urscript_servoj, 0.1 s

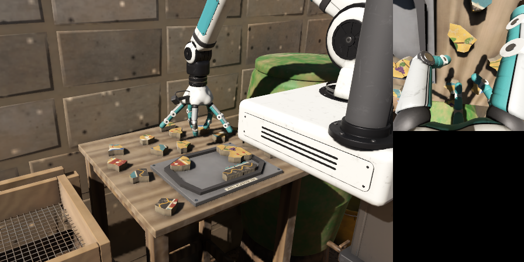R joints 1 47 98 0 35 44, 607 -8 64, -1 0 -100, 71 -70 -1, 59, tips 0 -38 147, 113 -37 129, 22 30 147, -22 31 147, -112 -36 130. Torso joints 790. Base. Camera -282 618 488, 76 -53 -37, -57 -82 1
servoj([0.0151, 0.8283, 1.7112, -0.0003, 0.6093, 0.7664])
rq_move(159)
set_thumb([0.000, -0.038, 0.147])
set_index([0.113, -0.037, 0.129])
set_middle([0.022, 0.030, 0.147])
set_ring([-0.022, 0.031, 0.147])
set_little([-0.112, -0.036, 0.130])
set_torso([0.790])
set_base([0.000, 0.000, 0.0000])

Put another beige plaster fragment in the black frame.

servoj([0.0015, 0.9237, 1.5129, 0.0009, 0.7024, 0.8385])
set_index([0.112, -0.037, 0.129])
set_ring([-0.022, 0.030, 0.147])
set_little([-0.113, -0.036, 0.129])
